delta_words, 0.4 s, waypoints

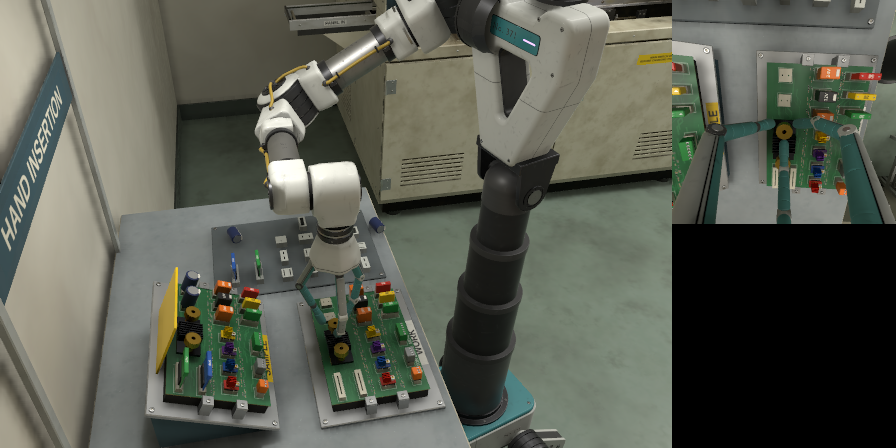R -9 829 778, -1 100 -1, 96 1 -29, 31, tips 0 -22 200, 19 11 200, -19 11 200. Base. Camera 892, 0 61 79, 100 1 0

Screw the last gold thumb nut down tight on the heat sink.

R left 1 tipaway 1 ccw 59 tipleft 1 close 1t500500500i500500500m501500500
